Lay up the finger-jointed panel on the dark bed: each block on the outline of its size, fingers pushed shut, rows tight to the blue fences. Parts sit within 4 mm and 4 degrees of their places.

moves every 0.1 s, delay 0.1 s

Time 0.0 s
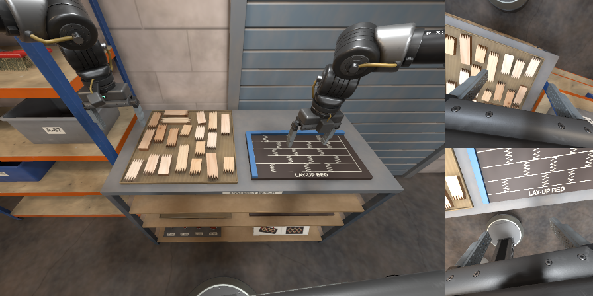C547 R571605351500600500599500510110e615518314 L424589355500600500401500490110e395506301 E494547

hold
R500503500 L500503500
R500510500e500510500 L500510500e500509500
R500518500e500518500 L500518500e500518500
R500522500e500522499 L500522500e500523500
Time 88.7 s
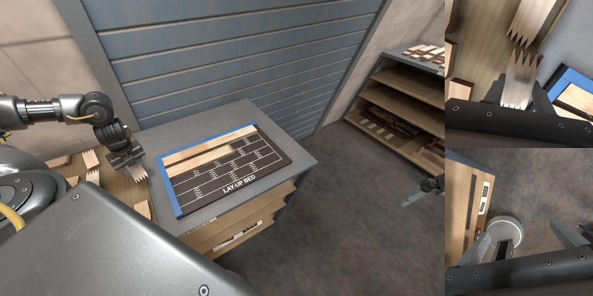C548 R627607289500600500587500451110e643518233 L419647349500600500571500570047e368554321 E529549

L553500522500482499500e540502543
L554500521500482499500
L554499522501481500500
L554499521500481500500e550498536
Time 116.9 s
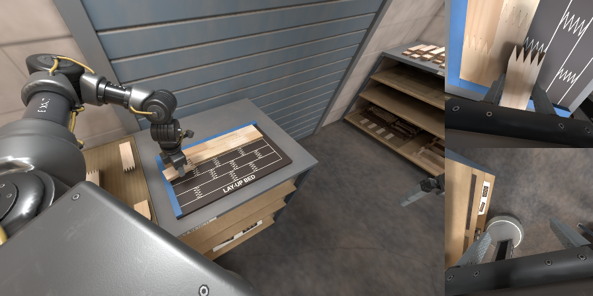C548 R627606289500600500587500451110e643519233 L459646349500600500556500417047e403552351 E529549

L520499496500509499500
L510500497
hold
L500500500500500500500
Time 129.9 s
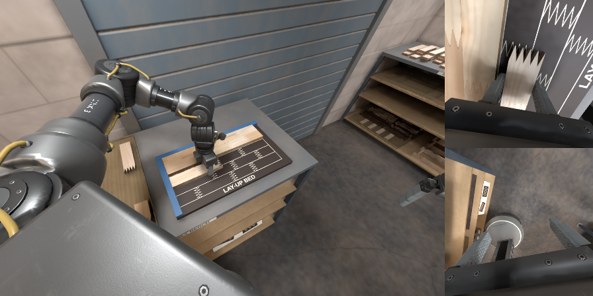C548 R627606289500600500587500451110e643519233 L485655357500600500546500411056e431559360 E529549

L500498500
R501500499 L501490500
L499482500e499485501
L490477498500497500500
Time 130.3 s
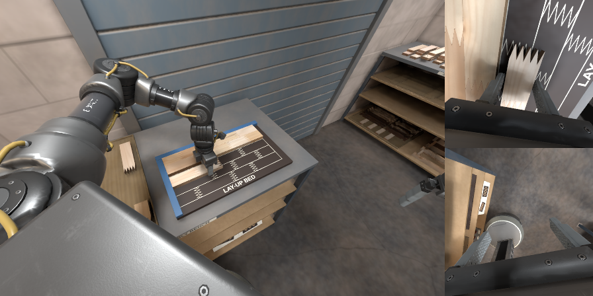C548 R627606289500600500587500451110e643519233 L485653357500600500546500411054e430558360 E529549

L477477495500494500504
R499498501 L462484491500490500500
L451494488500487500500
L445499487500485500500
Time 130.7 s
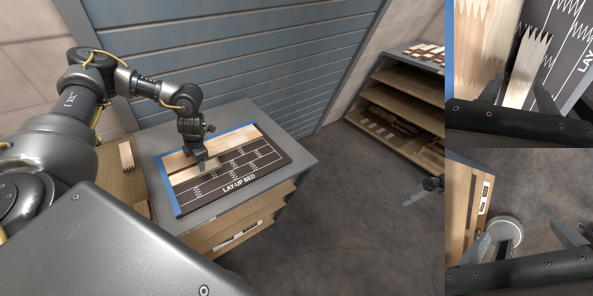C548 R627605289500600500587500451110e642518233 L473644355500600500555500416058e421551358 E529549

L444499488500484500500
L444499487499484500500
L444499487499484500500e447499468
L444500487500485500500
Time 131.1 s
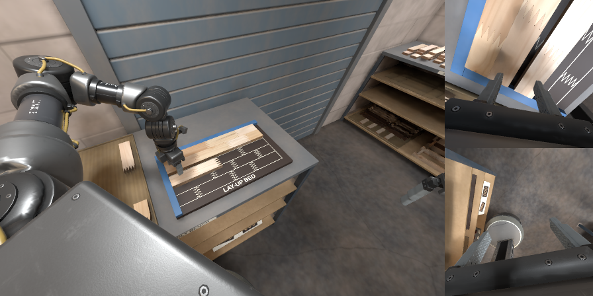C548 R627605289500600500587500451110e642518233 L451644350500600500572500431058e398552349 E529549

L444500487500485500500
L444501487500485501500
R500500500 L445499487500484501500
L445499487500484500500
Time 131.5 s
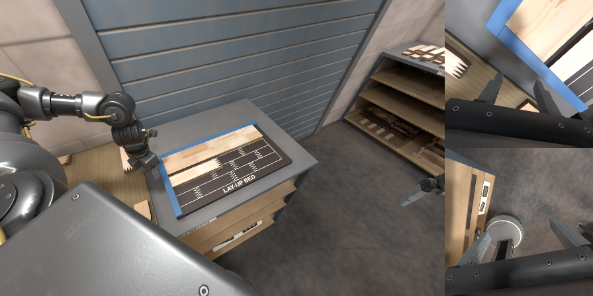C548 R627606289500600500587500451110e643519233 L428645345500600500585500448058e377553332 E529549

L445499487500485500500
L444500487500485500500
L445500487500485501500
L445500487500484501500e479493452
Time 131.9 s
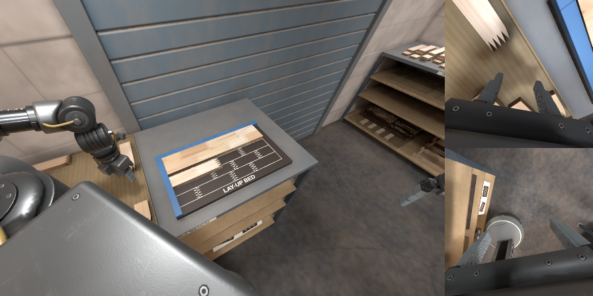C548 R627606289500600500587500451110e643519233 L406645340501600500595499468058e361555309 E529549

Re500500500 L445499487500484500500e484484455
L444499487500485500500
L444499487500485501500
L444499488500484501500
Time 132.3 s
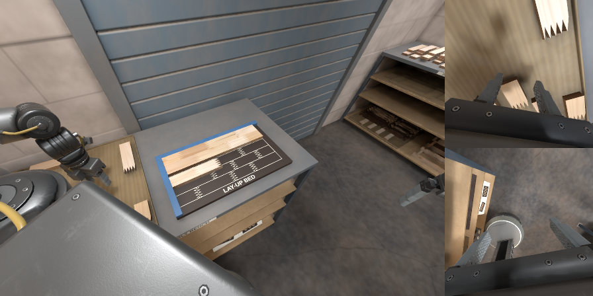C548 R627606289500600500587500451110e643519233 L383645334500600500599500489058e354550291 E529549

L444500488500484500500
L445500487500485500500e496496472
L445499487500485500500e497500475
L444499487500485501500
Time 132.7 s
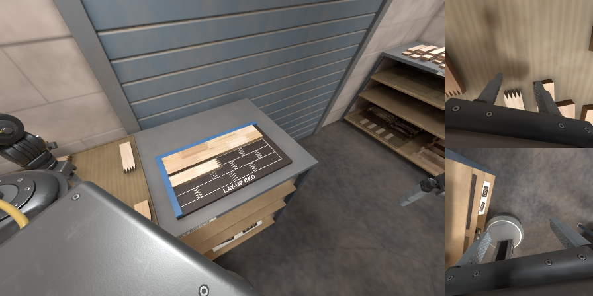C548 R627607289500600500587500451110e643519233 L360645329501600500599500511058e351548277 E529549

L445500487500485501500
L445499487500485501500
L445500487500484500500
L449499489500485500500
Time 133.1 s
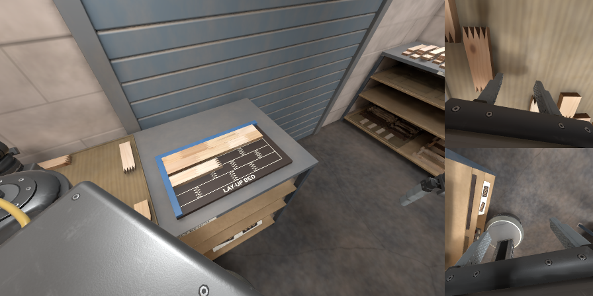C548 R627606289500600500587500451110e643518233 L338644324500600500595500532058e351547272 E529549

L455500490500487501500
L465499492500491501500e500504506
L475499494500494501500
L488500497500496501500
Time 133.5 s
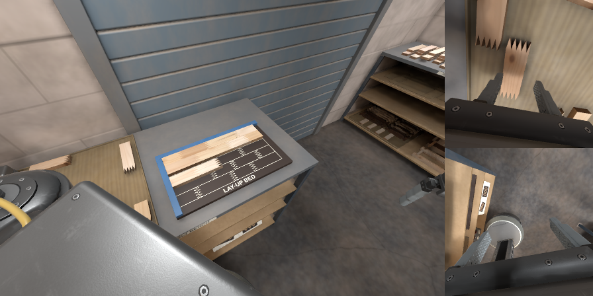C548 R627606289500600500587500451110e643519233 L322644321500600500589500546058e351547274 E529549

L496500499
hold
hold
hold
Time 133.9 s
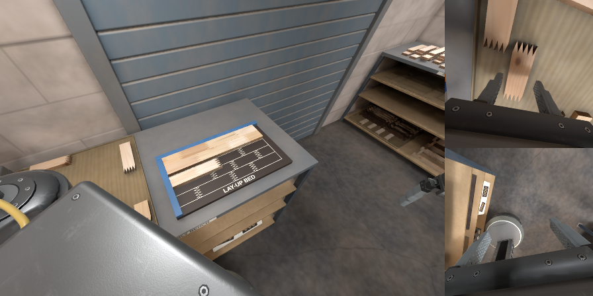C548 R627606289500600500587500451110e643519233 L319644320500600500587500550058e351548275 E529549

L502511498
L503521496
L503528496
L502529498
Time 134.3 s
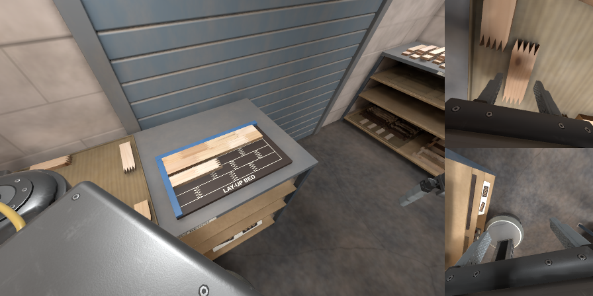C548 R627606289500600500587500451110e643519233 L319648319500600500587501550058e351550275 E529549

L501524499
L500517500
L500509500
hold
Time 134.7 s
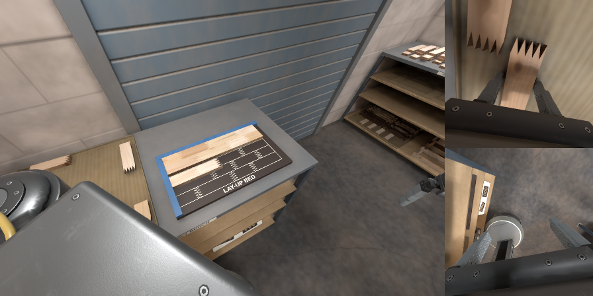C548 R627606289500600500587500451110e643519233 L320659319500600500587500549058e351555277 E529549

hold
L500499499501500500475
hold
hold
